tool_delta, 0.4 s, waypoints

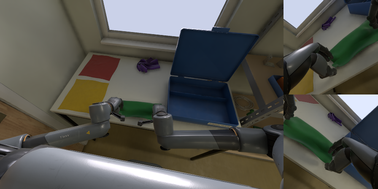R 76 635 275, -1 100 1, 12 -1 99, 36, tips 17 21 123, 26 73 124, 6 74 125, -15 73 121. L -131 626 309, 0 100 0, -17 0 -98, 36, tips 17 -21 124, 26 -73 125, 6 -73 124, -15 -73 121. Base. Head 10 56. Camera 1475, 0 83 56, 100 0 0

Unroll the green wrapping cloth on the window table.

R500499503501499500497t500500501i500501500m500499500r500498500 L502501503500500500493t500497500i500501500m500501500r500502500 B500500500
